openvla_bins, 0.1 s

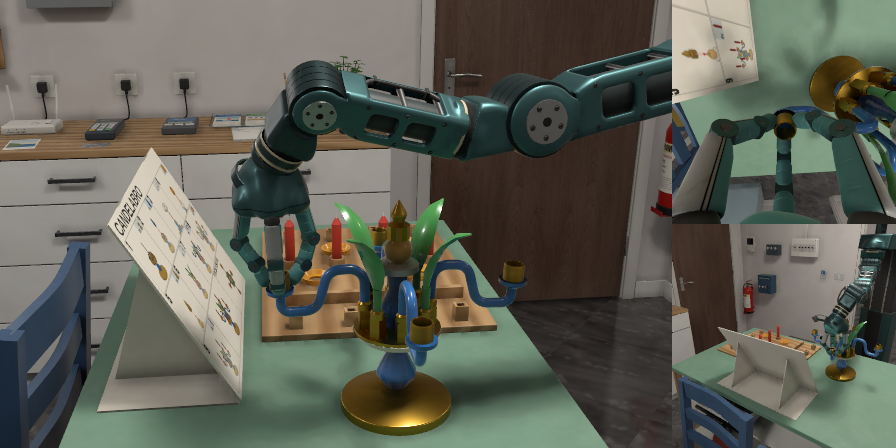R -73 68 965, 5 94 35, 90 11 -42, 19, tips 0 -18 151, 17 10 151, -14 8 152. Base. Camera 571, -1 -95 -32

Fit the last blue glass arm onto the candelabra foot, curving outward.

128 128 128 128 126 128 9 127 119 133 141 137 138 117 132 134 128 128 128
